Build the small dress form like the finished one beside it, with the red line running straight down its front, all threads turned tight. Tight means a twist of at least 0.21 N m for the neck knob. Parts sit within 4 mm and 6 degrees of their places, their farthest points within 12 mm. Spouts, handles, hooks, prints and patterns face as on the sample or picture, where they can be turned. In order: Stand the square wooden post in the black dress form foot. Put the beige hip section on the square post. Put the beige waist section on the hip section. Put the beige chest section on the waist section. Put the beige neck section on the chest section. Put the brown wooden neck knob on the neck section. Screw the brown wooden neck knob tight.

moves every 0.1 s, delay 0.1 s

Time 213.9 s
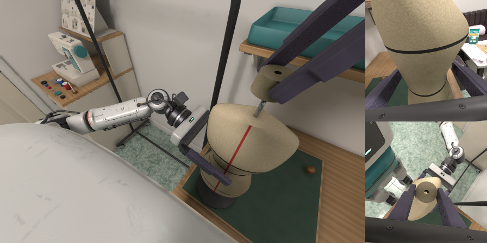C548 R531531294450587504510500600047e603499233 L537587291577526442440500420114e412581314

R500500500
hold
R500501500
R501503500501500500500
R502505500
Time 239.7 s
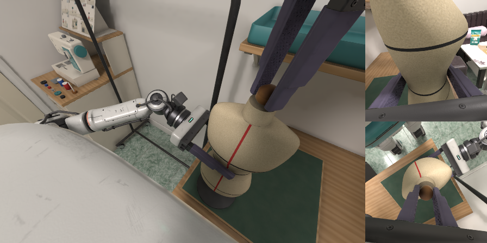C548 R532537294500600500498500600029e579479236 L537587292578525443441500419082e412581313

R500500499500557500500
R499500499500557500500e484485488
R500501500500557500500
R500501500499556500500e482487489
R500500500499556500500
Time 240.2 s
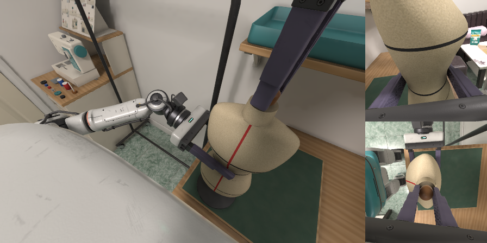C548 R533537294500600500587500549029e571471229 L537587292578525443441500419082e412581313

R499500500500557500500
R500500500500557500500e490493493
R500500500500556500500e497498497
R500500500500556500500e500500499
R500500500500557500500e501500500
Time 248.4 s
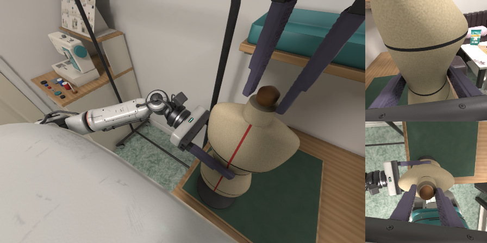C548 R533537294500600500581500441043e578477235 L537587292578525443442500419082e412581313

R500500500500441500500e511514511
R500500500500442500500
R500500500500442500500
R500501500500442500500
R500500500500442500500e506514510
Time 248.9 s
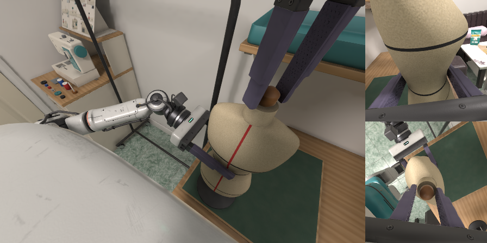C548 R532537294500600500589500546043e583486241 L537587292578525443442500419082e412581313

R500500500500442500500
R500500500500442500500e504512508
R500501500500442500500e501505503
R500500500500442500500e500501501
R499499500500442500500e499499500
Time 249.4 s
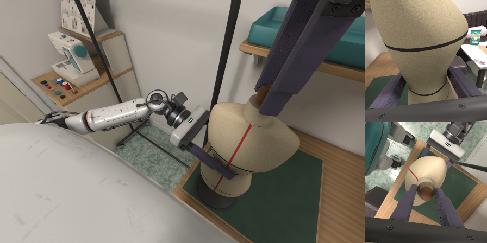C548 R533537294500600500500500600043e585490244 L537586292578525443441500419082e411581313

R499500500500441500500e500499500
R500500500501441500500e500499499
R500500500501442500500e500499499
R500500500500442499500e500501501
R500500500500442499500e499500501
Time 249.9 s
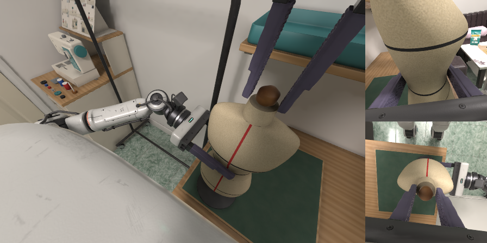C548 R532537294500600500411499545043e585490244 L537587292578525443441500419082e411581313

R500500500500442500500e501503502
R500500500500443500475
R500500500500451500500
R500500500500462500500
R500500500500479499500
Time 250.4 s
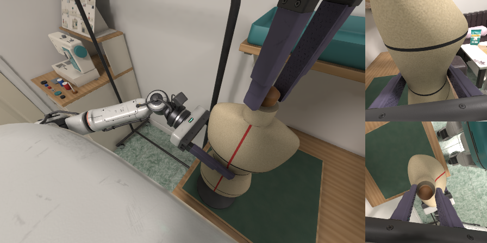C548 R532537294499600500414499450029e586495247 L537587292578525443441500419082e411581313

R500500500500493499500
hold
hold
hold
hold
R500500500500519500500e500492494
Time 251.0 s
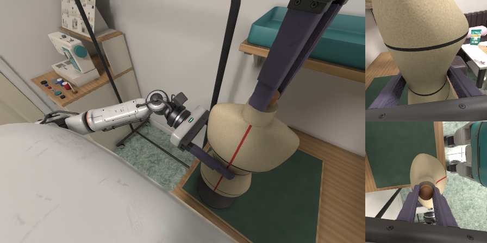C548 R532537294500600500420500440029e586495248 L537587292578525443442500419082e411581313

R500500500500539500500
R500500500500550500500
R500500500500555500500e496486489
R500500500500557500500
R500500500500557500500
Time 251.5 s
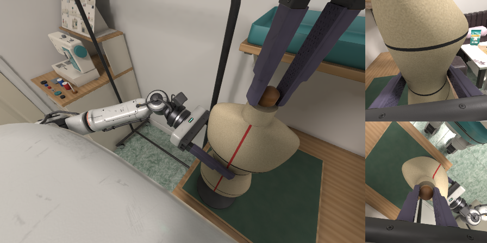C548 R533537294499600500403499526029e584488243 L537586292578525443441500419082e412581313

R500500500500557500500e493483489
R500500500500557500500
R500500499500557500500
R500500499500557500500e489484489
R500500500499557500500
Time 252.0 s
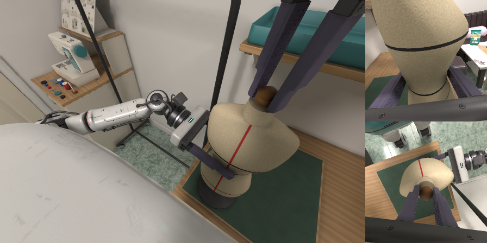C548 R533538294500600500466499594029e582482238 L537587292578525443441500419082e412582313

R500500500499557500500
R500500500500557500500e485484488
R500500500500557500500
R500500499500557500500
R500499500500557500500e481486488
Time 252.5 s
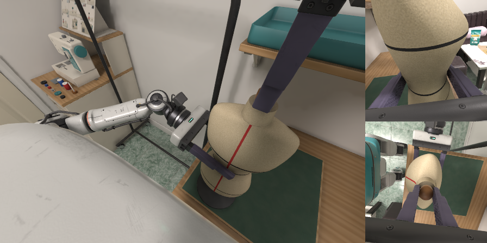C548 R533538294500600500567500574029e574474232 L537587292578525443441500419082e412582313

R500499500500557500500
R499499500500557500500
R500499500500557500500e491495496
R500499500500557500500e498499500
R500500500500558500500e499500500
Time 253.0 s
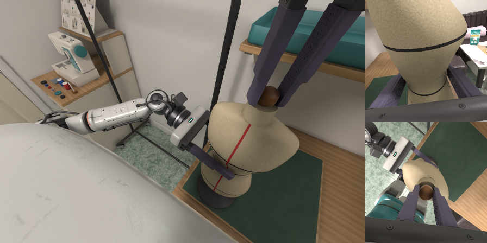C548 R533538294500600500597500477030e566468227 L537587292578525443441500419082e412582313

R500500500500558500500e498500500
R500500500500558501500e499500500
R501500500500557501500e501500500
R500500500500549500500e503501502
R500500500500537500500e502501501
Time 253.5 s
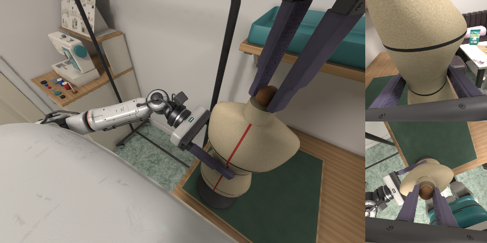C548 R533537294500600500521500402030e566468227 L537587292578526443441500419082e412581314

R500500500500521500500
R500500500500508500500
hold
hold
R500500500500514500500e501500500
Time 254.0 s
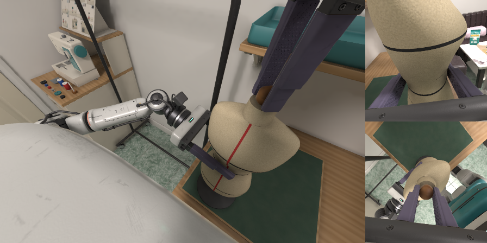C548 R533537294500600500502500400029e566468227 L537587292578526443441500419082e412581314

R500500499500528500500e500500500
R500500499500536500500
R500500500500538500500
R500500500500532500500
R500500500500523500500
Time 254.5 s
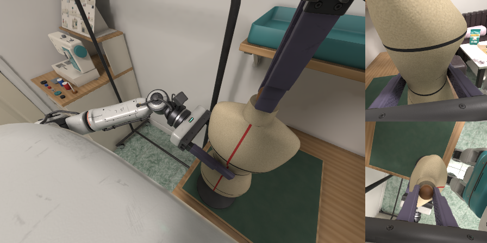C548 R533537294500600500450500413030e563467226 L537587292578526443441500419082e412581314

R500500500500513500500
R500500500
hold
hold
R500500500500497500500
R500500500500494500500 L500500500500499500532
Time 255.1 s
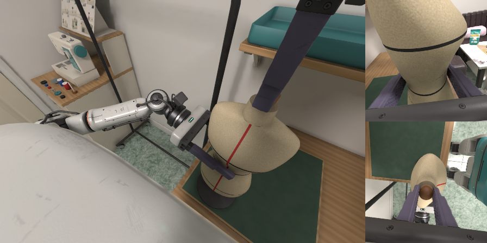C548 R533537294500600500439500421029e561466225 L537587292578526443441500419082e412581314

R500500500500494500500
hold
hold
R500500500500500500500
L500500500
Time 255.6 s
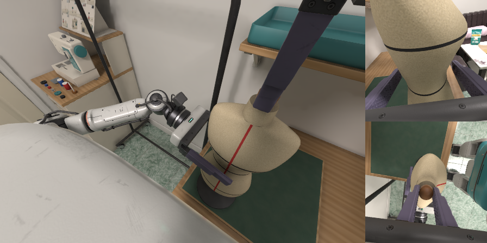C548 R533537294500600500443500418029e562466225 L537587292579526444442500419114e411581313

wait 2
R500500501
hold
R500500501500500500527 L499499501
L492497506
L483495511
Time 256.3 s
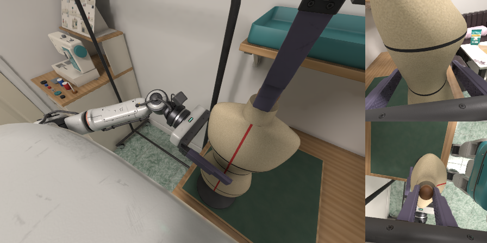C548 R533537295500600500443500418029e561466225 L535586293579526444442500419114e410580313

L474492517
R500499500 L469490522
R500496500 L467489525
R500491500 L467489523
R500483500 L473491518
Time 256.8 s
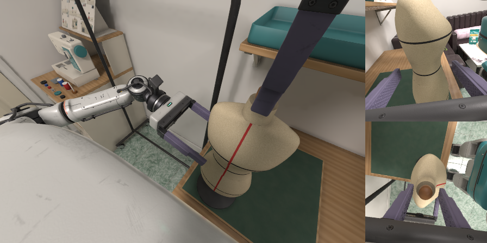C548 R533536295500600500443500418056e561466225 L519581304579526444442500419114e398570311

R500477500 L482494513
R500479500 L491497507
R501484500
R501491500
hold
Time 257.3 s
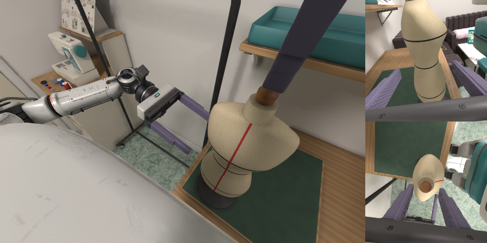C548 R533526295500600500443500418056e560466225 L514579308579526444442500419114e395567310

hold
hold
R509497495 L491497506
R520493489e518499489 L482494512
R531489483e528500483 L480494514
R536488480 L482495513
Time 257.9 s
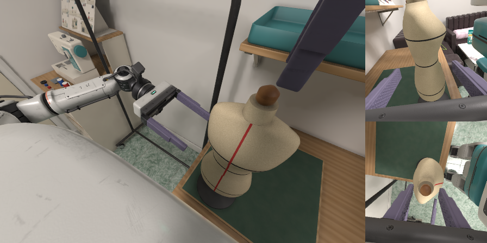C548 R537525292500600500443500418056e564465222 L510578311579526444442500419114e393565309

R531489483 L489496508
R522492488
R512496493
hold
hold
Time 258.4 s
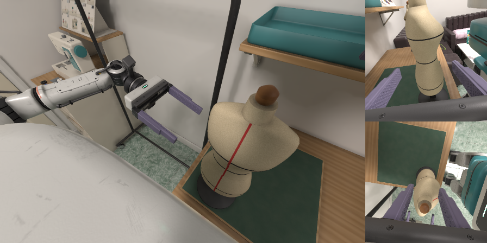C548 R551520284500600500443500418056e574466214 L505576314579526444442500419114e391561309

hold
hold
hold
hold
hold
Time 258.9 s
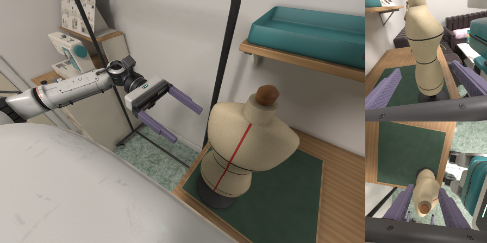C548 R551520284500600500443500418056e573465214 L505576314579526444442500419114e391561309

hold
hold
hold
hold
hold
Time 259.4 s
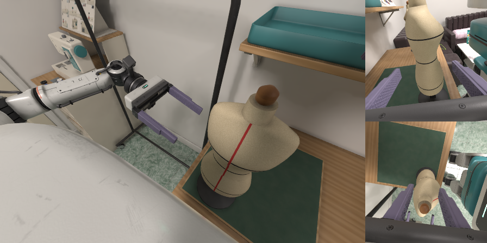C548 R551520284500600500443500418056e573465214 L505576314579526444442500419114e391561309

done
